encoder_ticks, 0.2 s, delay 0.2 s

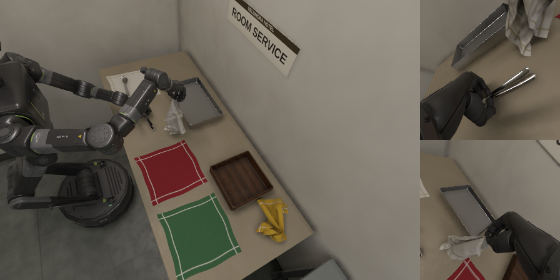R joints 98 31 -79 66 82 -68 12, 648 -161 1102, 0 0 -100, 91 42 0, 0, tips 14 48 121, 21 57 126, 3 56 125, -13 51 122, -28 53 110. L joints 40 11 -53 93 4 -90 61, 509 34 816, 0 0 -100, -99 -17 0, 0, tips 18 -37 106, 19 -53 107, 7 -44 65, -10 -42 57, -22 -41 52. Torso joints 306. Base. Camera 403 -901 1875, 31 47 -82, 89 -45 8
3163,2395,1145,2800,2980,1269,2182,0,14,48,121,21,57,126,3,56,125,-13,51,122,-28,53,110,2500,2172,1443,3110,2092,1024,2741,0,18,-37,106,19,-53,107,7,-44,65,-10,-42,57,-22,-41,52,306,0,0,2048

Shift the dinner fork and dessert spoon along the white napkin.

3163,2395,1145,2800,2980,1269,2182,0,19,70,110,20,40,118,4,47,121,-13,51,122,-28,53,110,2505,2259,1453,3143,2221,1149,2566,0,18,-41,104,20,-50,106,7,-45,65,-10,-42,57,-21,-41,53,307,0,0,2048
